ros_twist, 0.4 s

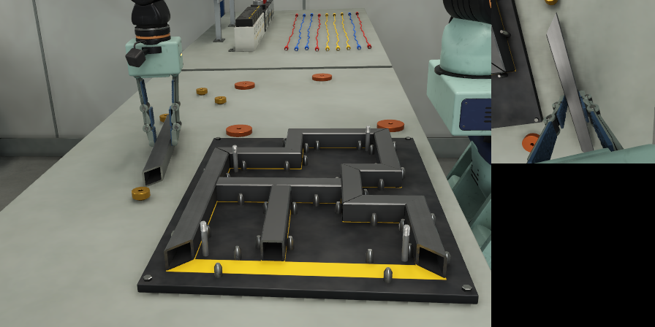R 631 120 890, 0 0 -100, 99 12 0, 30. Base. Camera 328 1170 1251, 13 -92 -37, -99 -12 -5

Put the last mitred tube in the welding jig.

twist: {linear: {x: -0.012, y: 0.020, z: 0.100}, angular: {x: 0.00, y: 0.00, z: 0.06}}
gripper: {position: 0.000}
cmd_vel: {linear: {x: 0.000, y: 0.000}, angular: {z: 0.000}}
